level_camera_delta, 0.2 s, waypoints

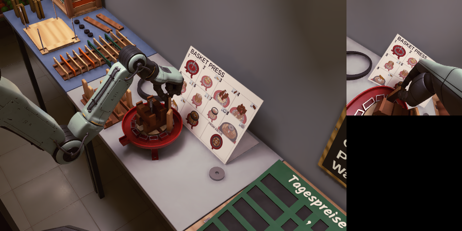R -15 922 995, 3 100 1, 88 -4 48, 0, tips 20 42 148, 22 68 150, 8 54 76, -13 52 67. Base. Camera 1103, 0 72 70, 100 0 0

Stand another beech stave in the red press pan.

R500507500500500500499t501511496i502488496m500500500r500500500 B500500500
